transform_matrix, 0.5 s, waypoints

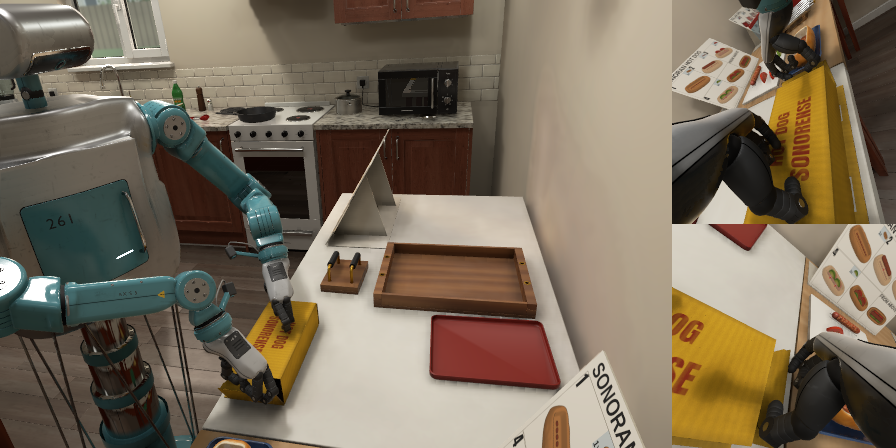R 484 79 46, -16 -3 -99, 97 19 -17, 28, tips 17 17 106, 16 77 107, 6 43 74. L 385 243 60, 1 0 -100, -91 41 -1, 28, tips 16 -17 107, 16 -77 107, 6 -43 75. Base. Camera 1086 -250 670, -66 63 -41, 71 70 -7
right matrix: -0.191 0.968 -0.163 0.484 0.982 0.190 -0.026 0.079 0.005 -0.165 -0.986 0.046; gripper: 0.028; thumb: 0.017 0.017 0.106; index: 0.016 0.077 0.107; middle: 0.006 0.043 0.074
left matrix: -0.410 -0.912 0.011 0.385 -0.912 0.410 0.003 0.243 -0.007 -0.008 -1.000 0.060; gripper: 0.028; thumb: 0.016 -0.017 0.107; index: 0.016 -0.077 0.107; middle: 0.006 -0.043 0.075
base: 0.000 0.000 0.000

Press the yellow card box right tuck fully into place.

right matrix: -0.325 0.940 -0.104 0.480 0.946 0.324 -0.030 0.088 0.005 -0.108 -0.994 0.048; thumb: 0.016 0.016 0.106; index: 0.016 0.076 0.108; middle: 0.006 0.043 0.075
left matrix: -0.406 -0.914 0.002 0.382 -0.914 0.406 0.000 0.244 -0.001 -0.002 -1.000 0.048; gripper: 0.034; thumb: 0.018 -0.012 0.108; index: 0.015 -0.079 0.109; middle: 0.007 -0.044 0.074
